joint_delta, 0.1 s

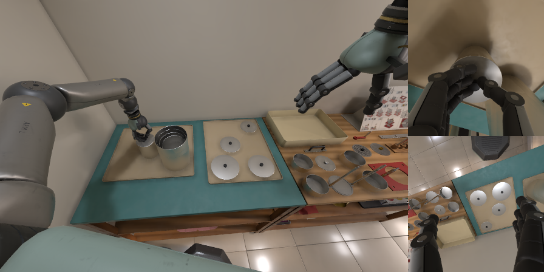R joints 158 29 -134 101 -82 54 52, 470 -238 549, 0 0 -100, 0 100 0, 126, tips 0 -75 145, 23 74 147, 0 74 147, -23 74 147. L joints 96 43 -124 60 -65 18 -123, 616 451 141, 0 -1 -100, 61 -79 1, 6, tips 0 11 144, 23 -8 144, 0 -13 145, -23 -10 145. Torso joints 888. Base. Camera 132 15 754, 66 12 -74, 18 -98 0

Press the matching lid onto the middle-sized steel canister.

R495494498492501501497500t500500500i500500500m500500500r500500500 L481488497479512506497494t500492497i500501500m500506499r500506498 B500500500
